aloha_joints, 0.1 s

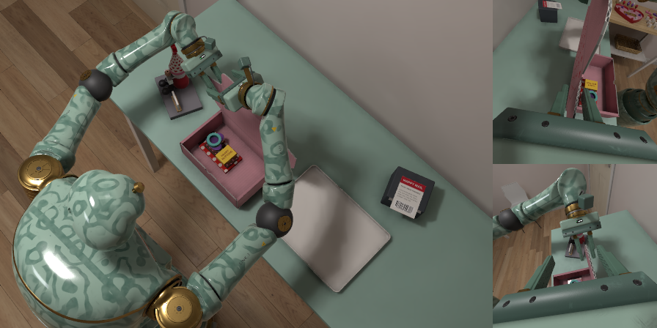R joints 97 7 -49 69 -114 90 -52, 601 89 327, 9 81 -58, 99 -11 -1, 80. L joints 91 30 -56 59 -102 108 -100, 632 139 211, -7 -77 -64, -100 9 1, 26. Torso joints 230. Base. Camera 122 -410 1439, 29 25 -93, 67 -75 1
[1.588, 0.528, -0.972, 1.037, -1.774, 1.892, -1.741, 0.24, 1.688, 0.118, -0.847, 1.201, -1.994, 1.577, -0.915, 0.73, 0.230, 0.000, 0.000, 0.000]

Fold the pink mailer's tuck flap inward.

[1.560, 0.515, -0.965, 1.062, -1.776, 1.850, -1.709, 0.24, 1.677, 0.094, -0.857, 1.185, -2.003, 1.551, -0.911, 0.73, 0.231, 0.000, 0.000, 0.000]
